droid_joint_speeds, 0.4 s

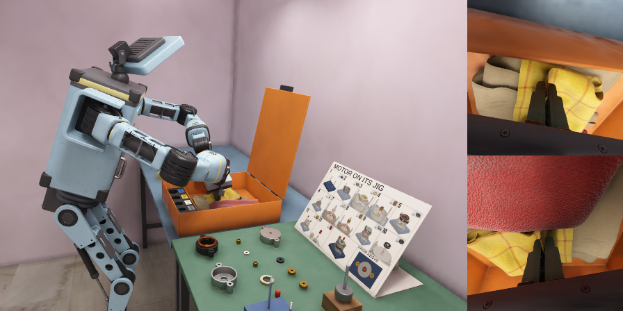R joints 87 37 -91 98 82 -52 -47, 480 -82 54, 6 47 -88, -96 -20 -17, 3. L joints 98 21 -105 102 62 -64 10, 459 18 59, 22 -17 -96, 96 20 19, 3. Torso joints 462. Base. Camera 291 -1415 642, 18 94 -28, 98 -17 5

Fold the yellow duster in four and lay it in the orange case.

[0.01, 0.00, 0.00, 0.02, -0.01, -0.01, 0.03, 0.76, 0.00, 0.00, 0.01, 0.00, 0.02, -0.01, 0.01, 0.76, 0.000, 0.000, 0.000, 0.000]
